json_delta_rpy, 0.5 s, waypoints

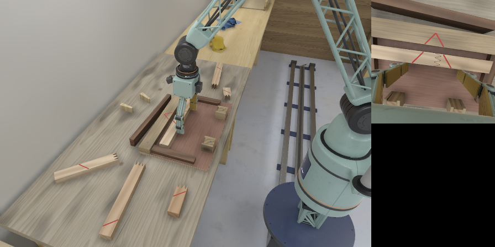R 704 110 32, 0 0 -100, 0 -100 0, 161. Base. Camera 412 946 786, 25 -71 -66, -94 -34 0

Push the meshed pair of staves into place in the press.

{"arm": {"position": {"x": 20.4, "y": 0.4, "z": -0.5}, "rotation": {"roll": -0.1, "pitch": -0.2, "yaw": -0.1}}, "base": {"forward": 0.1, "left": -0.1, "turn_left": 0.0}}
